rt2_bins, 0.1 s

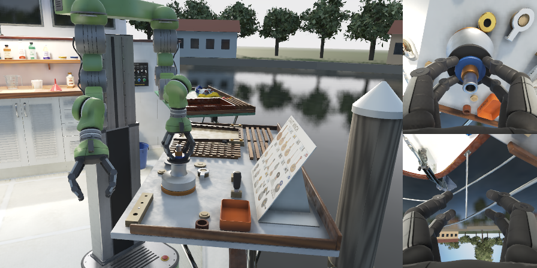R 554 -494 151, 54 -31 -79, 50 87 0, 54, tips 18 -35 146, 18 35 147, -18 35 147, -18 -35 147. L 474 -96 140, 0 0 -100, 49 87 0, 37, tips 19 27 146, 18 -26 146, -18 -27 146, -18 28 146. Base. Camera 1275 -889 549, -63 73 -28, 75 66 2

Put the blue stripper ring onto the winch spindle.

0 128 128 128 128 128 128 145 128 128 128 128 128 128 128 128 128 128 128 128 128 128 128 128 128 128 172 128 128 128 128 128 128 128 128 128 128 129 128 128 128 128
